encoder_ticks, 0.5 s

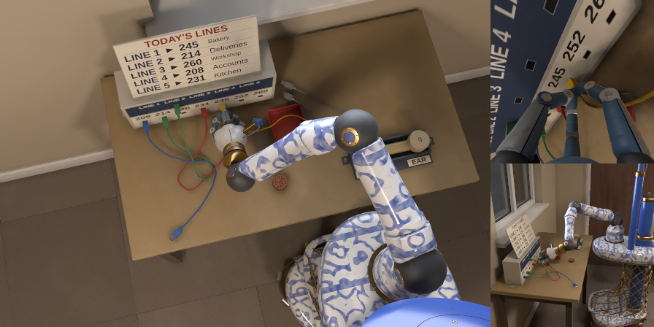R joints -9 68 52 102 46 -76 128, 591 337 58, 87 0 -50, -50 0 -87, 4, tips 0 4 142, 11 8 146, -12 6 146. Torso joints 516. Base. Camera 76 387 1510, 24 -5 -97, -23 -97 -1
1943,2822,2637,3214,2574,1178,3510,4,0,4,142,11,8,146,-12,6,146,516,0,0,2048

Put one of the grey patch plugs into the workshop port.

1941,2815,2640,3235,2575,1161,3524,27,0,-22,146,18,11,147,-19,10,146,516,0,0,2048
